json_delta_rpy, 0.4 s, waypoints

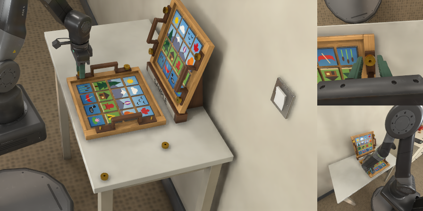R 388 65 872, 0 0 -100, 17 99 0, 33. Base. Camera -175 -1270 2019, 43 60 -67, 85 -52 8

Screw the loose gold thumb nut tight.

{"arm": {"position": {"x": -0.5, "y": 0.2, "z": -0.1}, "rotation": {"roll": 0.2, "pitch": 0.0, "yaw": -5.2}, "grip": 0.12}, "base": {"forward": 0.0, "left": -0.1, "turn_left": 0.0}}
